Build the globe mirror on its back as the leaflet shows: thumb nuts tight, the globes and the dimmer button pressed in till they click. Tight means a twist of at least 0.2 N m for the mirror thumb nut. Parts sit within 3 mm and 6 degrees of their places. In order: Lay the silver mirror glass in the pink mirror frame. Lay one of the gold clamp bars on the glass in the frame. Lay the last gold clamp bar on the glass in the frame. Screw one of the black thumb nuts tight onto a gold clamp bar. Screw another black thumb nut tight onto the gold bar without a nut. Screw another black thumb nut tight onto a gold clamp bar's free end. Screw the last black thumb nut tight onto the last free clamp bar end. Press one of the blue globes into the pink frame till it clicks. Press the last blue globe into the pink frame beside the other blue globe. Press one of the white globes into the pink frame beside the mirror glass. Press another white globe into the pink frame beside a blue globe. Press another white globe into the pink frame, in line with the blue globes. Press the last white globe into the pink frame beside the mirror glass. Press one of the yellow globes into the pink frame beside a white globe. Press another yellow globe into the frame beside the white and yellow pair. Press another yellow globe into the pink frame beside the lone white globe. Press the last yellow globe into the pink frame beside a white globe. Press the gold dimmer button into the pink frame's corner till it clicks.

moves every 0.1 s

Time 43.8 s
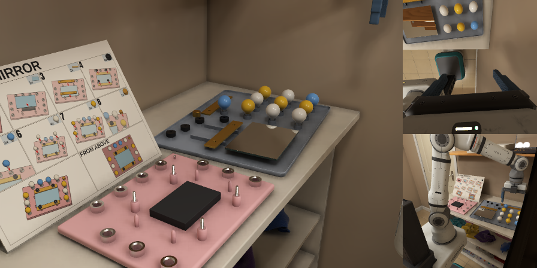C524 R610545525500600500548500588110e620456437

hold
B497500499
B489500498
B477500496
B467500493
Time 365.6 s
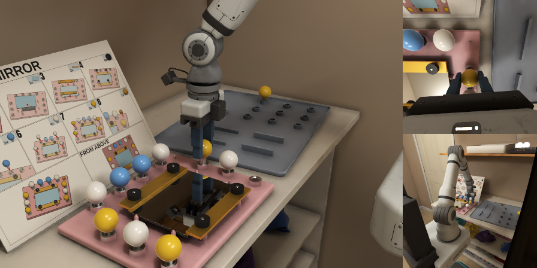C524 R499605456500600500546500589038e558476439

R500505500
R500505500
R500505500
R500505500
R501505500
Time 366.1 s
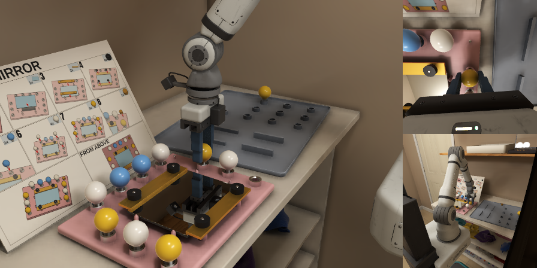C524 R499608456500600500546500589038e557477440

R500505500
hold
R500506500
hold
R500500500
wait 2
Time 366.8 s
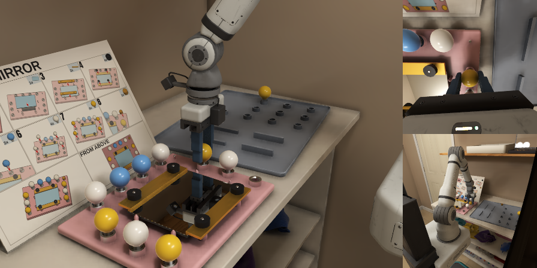C524 R499608456500600500546500589038e557477440

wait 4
R500499500
hold
hold
R500499500500500500514
R500499500500500500512
hold
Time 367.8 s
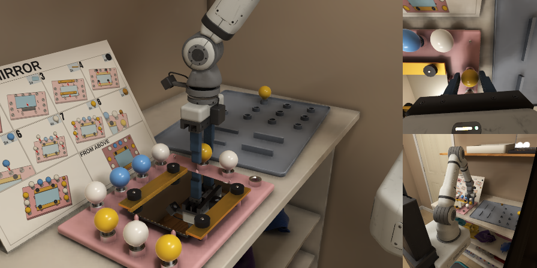C524 R499607456500600500546500589050e557477440

hold
R501495500
R501487500
R501476501500500500504
R501469504
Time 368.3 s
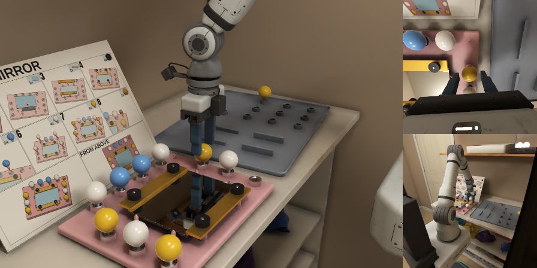C524 R499601456500600500546500589050e560475439

R506471513500499500500
R512481526
R517491539
R521498547
R523500551500499500500
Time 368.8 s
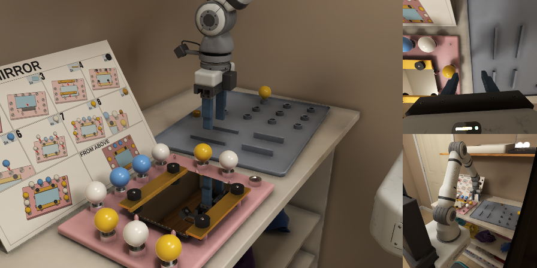C524 R507594473500600500545500589054e568471444

R524500552
R523500553
R523500552
R523500552501499500500
R523500552
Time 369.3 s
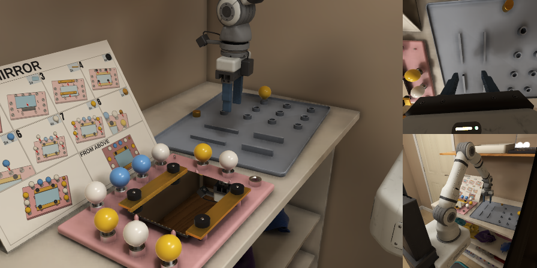C524 R518594500499600500543500590054e573472457

R523500553500499499500
R524500552500499499500
R524500552
R523500552501499500500
R523500553
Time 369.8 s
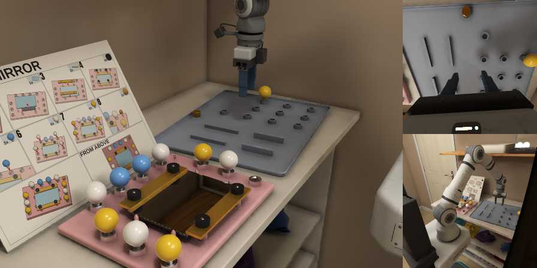C524 R530594527500600499542500591054e577477470

R523500553
R523500552500499500500
R523500552
R523500552
R523500552
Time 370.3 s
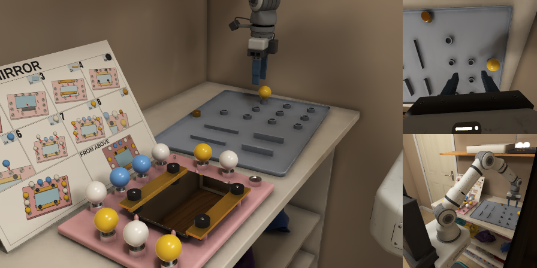C524 R542594554500600499541501591054e582485485

R521503546
R517508537501499500500
R511513525
R505516513
R502514504
